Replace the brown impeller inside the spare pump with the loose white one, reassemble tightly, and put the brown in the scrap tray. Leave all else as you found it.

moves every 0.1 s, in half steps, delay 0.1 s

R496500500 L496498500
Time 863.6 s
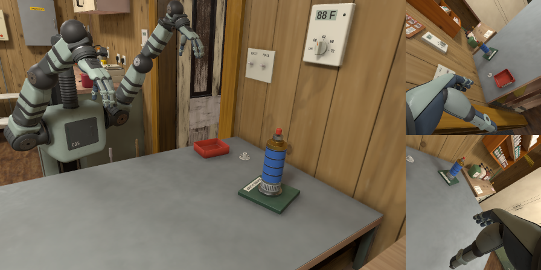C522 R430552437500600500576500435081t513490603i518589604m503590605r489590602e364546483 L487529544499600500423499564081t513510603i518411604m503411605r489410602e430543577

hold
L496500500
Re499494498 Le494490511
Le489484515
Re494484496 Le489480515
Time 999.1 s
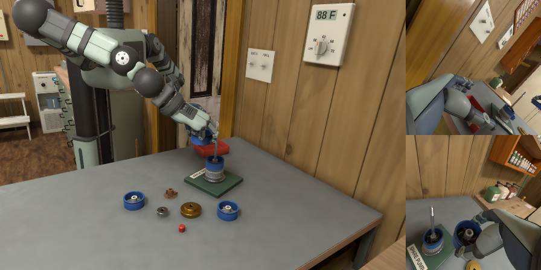C522 R505565421519587546592500461052t512504605i520568605m505568605r492536547e407497417 L492586526508503400400500492080t512507604i518414605m503415605r490414602e465572634

R536454556500480500500
R524466540502488499500e526488509
R510482521502494499500
hold
R497498500
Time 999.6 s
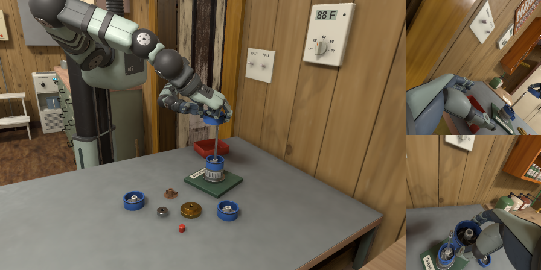C522 R510558430515586548596500471052t512504605i520568605m505568605r492536547e412493419 L492586526508503400400500492080t512507604i518414605m503415605r490414602e465572634

Rt502517499
hold
hold
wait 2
R497498500
hold
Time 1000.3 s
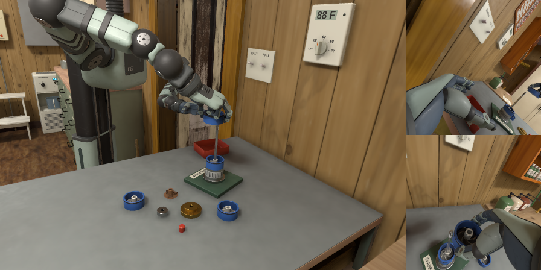C522 R510558429515586548596500471052t513504605i520568605m505568605r492536547e412493419 L492586526508503400400500492080t512507604i518414605m503415605r490414602e465572634

hold
hold
R503502516497500500500
R508504530
R512504538496500498500
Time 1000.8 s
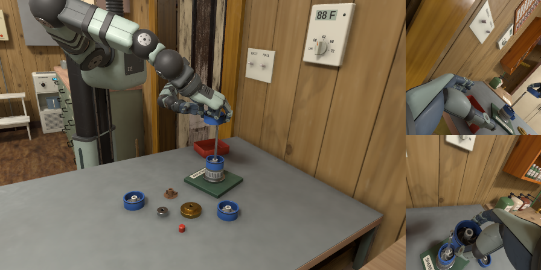C522 R511559432515587547596499471052t513504605i520568605m505568605r492536547e413493420 L492586526508504400400500492080t512507604i518414605m503415605r490414602e465572634

R511504540496500498500t500516499
R509502532
R504502520497500500500
R501504510
R498506507
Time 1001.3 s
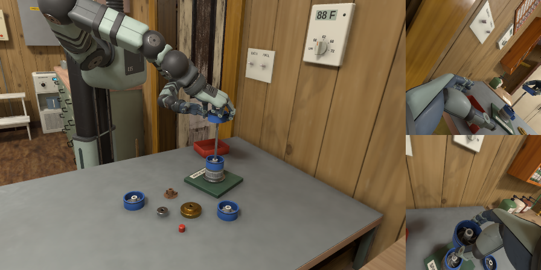C522 R514561438515588545596498471052t513504605i520568605m505568605r492536547e416491421 L492586526508503400400500492080t512507604i518414605m503415605r490414602e465572634

R500504503
R501504502
R498504501
R497506503
hold
